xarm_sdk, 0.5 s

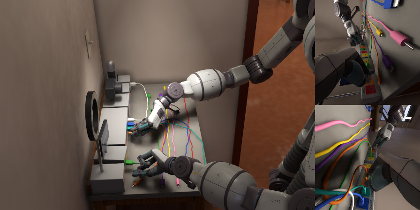R 735 34 45, 84 25 -48, -23 97 10, 0, tips 18 47 152, 25 71 155, 9 56 79. L 659 277 48, 84 20 -50, -29 95 -11, 0, tips 20 -45 153, 26 -61 154, 9 -54 85. Base. Camera 327 1274 1084, 19 -80 -57, -98 -21 -4
right.set_servo_cartesian([734.6, 34.5, 44.8, 168.5, 60.9, -176.6])
right.set_gripper_position(0)
right.move_thumb(17.7, 47.2, 152.4)
right.move_index(24.8, 70.8, 154.6)
right.move_middle(9.1, 55.9, 79.1)
left.set_servo_cartesian([659.4, 277.3, 48.3, -167.5, 58.9, -152.1])
left.set_gripper_position(0)
left.move_thumb(19.6, -45.2, 152.9)
left.move_index(26.3, -60.7, 153.9)
left.move_middle(9.0, -54.3, 84.7)
base.move(0.0, 0.0, 0.0)

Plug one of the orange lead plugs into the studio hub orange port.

right.set_servo_cartesian([737.9, 34.9, 43.9, 168.4, 60.9, -176.7])
right.move_thumb(20.1, 59.7, 148.7)
right.move_index(26.5, 58.1, 150.9)
right.move_middle(9.0, 55.9, 79.9)
left.set_servo_cartesian([660.0, 277.4, 47.4, -167.5, 58.9, -152.2])
left.move_thumb(20.6, -48.3, 152.0)
left.move_index(26.3, -63.5, 154.9)
left.move_middle(9.0, -55.1, 84.2)
base.move(0.1, 0.0, 0.0)
